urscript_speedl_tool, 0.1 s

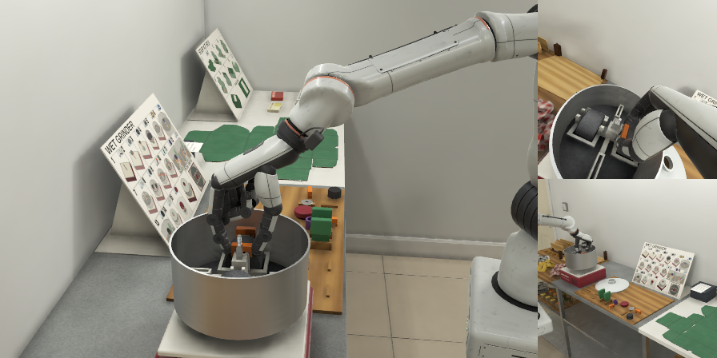R -40 543 938, -2 98 -18, -99 0 12, 16, tips 21 42 176, 22 94 178, 9 64 89, -15 61 79, -31 59 72. Base. Camera 1541, 0 41 91, 100 -1 0

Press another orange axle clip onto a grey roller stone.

speedl(in_tool([-0.004, 0.000, 0.029, 0.00, 0.00, 0.00]), a=5)
rq_move(254)
set_thumb([0.000, 0.045, -0.015])
set_index([0.005, -0.050, -0.015])
set_middle([0.000, 0.000, 0.000])
set_ring([0.000, 0.000, 0.000])
set_little([0.000, 0.000, 0.000])
set_base([0.000, 0.000, 0.00])
